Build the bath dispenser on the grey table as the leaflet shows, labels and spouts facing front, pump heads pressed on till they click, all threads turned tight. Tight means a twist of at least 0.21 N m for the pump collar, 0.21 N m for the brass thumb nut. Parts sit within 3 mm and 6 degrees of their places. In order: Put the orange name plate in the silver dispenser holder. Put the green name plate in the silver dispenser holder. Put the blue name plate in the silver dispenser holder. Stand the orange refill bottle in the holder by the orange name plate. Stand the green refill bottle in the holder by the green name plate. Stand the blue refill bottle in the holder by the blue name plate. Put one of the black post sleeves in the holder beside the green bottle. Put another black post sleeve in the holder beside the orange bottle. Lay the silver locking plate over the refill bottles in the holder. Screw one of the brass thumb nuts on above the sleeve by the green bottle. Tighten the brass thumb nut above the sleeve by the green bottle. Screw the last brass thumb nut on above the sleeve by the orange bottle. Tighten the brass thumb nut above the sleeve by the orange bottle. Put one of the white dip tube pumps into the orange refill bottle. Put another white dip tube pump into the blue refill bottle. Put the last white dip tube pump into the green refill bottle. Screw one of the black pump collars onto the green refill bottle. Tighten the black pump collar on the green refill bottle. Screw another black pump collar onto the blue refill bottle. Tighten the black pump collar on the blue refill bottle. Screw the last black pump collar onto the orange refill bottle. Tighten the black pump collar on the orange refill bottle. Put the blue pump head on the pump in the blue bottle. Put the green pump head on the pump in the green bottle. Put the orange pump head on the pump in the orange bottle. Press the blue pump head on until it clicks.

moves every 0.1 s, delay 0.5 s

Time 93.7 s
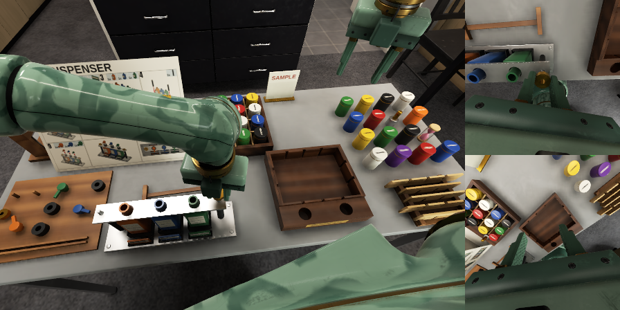C555 R563573351499600501593501462059e616527302 L489611300498600500599502487026e425530283 E478555

L500506500
L500505500
L500505500
L500504499
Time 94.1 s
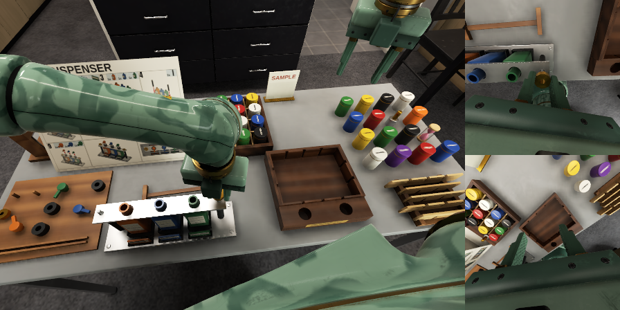C555 R563573351499600501593501462059e616527302 L489612300498600501599502487026e425530283 E478555

L500501499
hold
hold
L500500499500522500500
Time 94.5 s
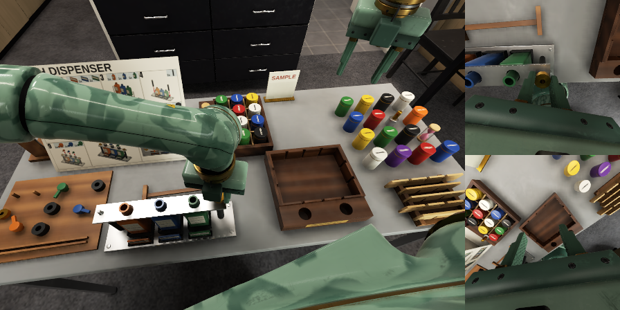C555 R563573351499600501593501462059e616527302 L489615300498600501599502487026e426532283 E478555

L500500499500545500500
L500500499500556500500
L500500499500557500500
L500500499500557500500
L500500499500556500500
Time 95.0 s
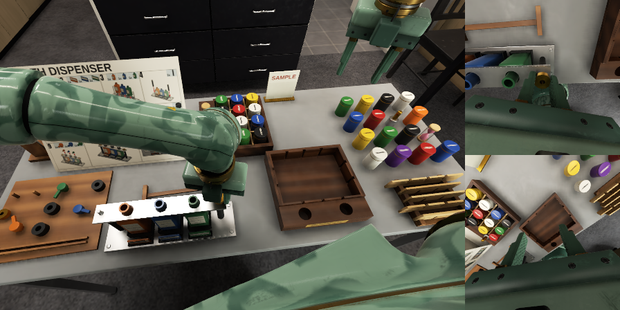C555 R563573351499600501593501462059e616527302 L489616300498600501599502487025e426533283 E478555

L500500500500556500500
L500500500500556500500
L500499500500556500500
L500499500500556500500
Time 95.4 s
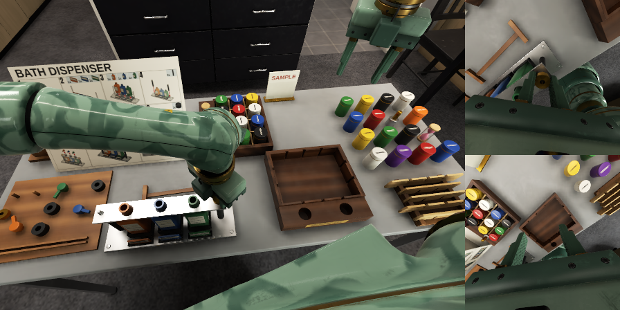C555 R563573351499600501593501462059e616527302 L489616300498600501566502425025e423539283 E478555

L500499500500556500500e498517497
L500499500500556501500
L500499500501556500500
L500499501501556500500
